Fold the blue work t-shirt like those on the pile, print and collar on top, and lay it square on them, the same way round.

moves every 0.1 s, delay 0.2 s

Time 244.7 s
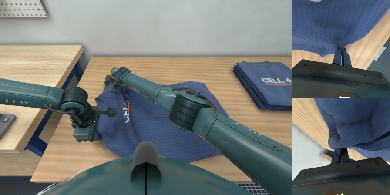C548 R452621388456569558485558420004e526567303 L451623312500600500500500400005e387533294 E500548

hold
R500500500
R499501500
hold
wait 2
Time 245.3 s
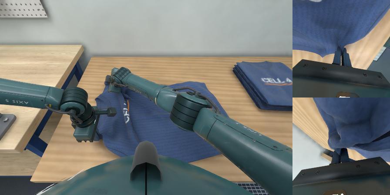C548 R451622388456569558485558420004e526568303 L451623312500600500500500400005e387533294 E500548

hold
hold
R500500500500500500515 L500500500500500500515
R500500500500500500510 L500500500500500500511
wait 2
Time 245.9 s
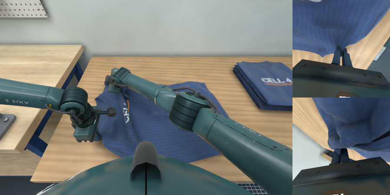C548 R451622388456569558485558420004e526568303 L451623312500600500500500400016e387533294 E500548

hold
hold
hold
hold
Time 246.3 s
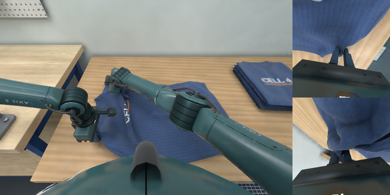C548 R451622388456569558485558420014e526568303 L451623312500600500500500400016e387533294 E500548

R500500500500500500514 L500500500500500500516
hold
hold
hold
R501496498500500500504 L500496500500500500504
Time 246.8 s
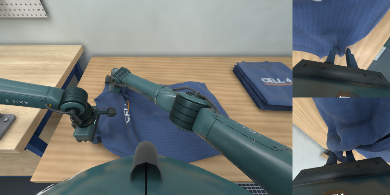C548 R451622388456569558485558420028e526568303 L451623312500600500500500400032e387533294 E500548

R503488496 L500490501
R506481493500500500504 L499484501500500500504
R509475489 L499482501
R512477487498500499500 L498483501
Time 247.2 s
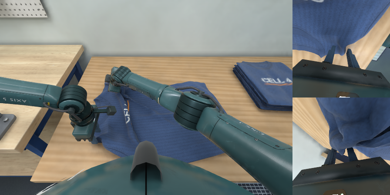C548 R453617386456569558485558420036e532569305 L451619312500600500501500400040e386532293 E500548

R515482486496500497500 L499487502
R519486484494500496505 L498491502500500500504
R524487483493500495500 L498492502
R530488483493500495500 L499493501
